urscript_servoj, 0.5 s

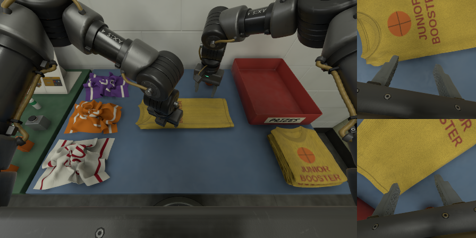R joints 109 6 -127 77 -59 23 6, 611 -120 891, 4 0 -100, 41 91 2, 66. L joints 108 1 -113 120 -69 -11 2, 456 43 882, 31 0 -95, -39 -91 -13, 66. Torso joints 672. Base. Head 0 54. Camera 123 0 1358, 58 0 -81, 0 -100 0
servoj([1.8979, 0.1108, -2.2089, 1.3512, -1.0332, 0.4072, 0.1098]) # right
rq_move(102) # right
servoj([1.8920, 0.0148, -1.9787, 2.0891, -1.2084, -0.1964, 0.0397]) # left
rq_move(102) # left
set_torso([0.672])
set_base([0.000, 0.000, 0.0000])
set_head([-0.0014, 0.9489])

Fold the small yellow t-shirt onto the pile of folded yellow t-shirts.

servoj([1.7973, -0.1304, -2.2697, 0.9854, -1.0661, 0.6071, -0.2908]) # right
servoj([1.8317, -0.1016, -1.9644, 1.8590, -1.2000, -0.1229, 0.2768]) # left
set_torso([0.671])
set_base([0.000, 0.000, 0.0005])
set_head([-0.0024, 0.9489])
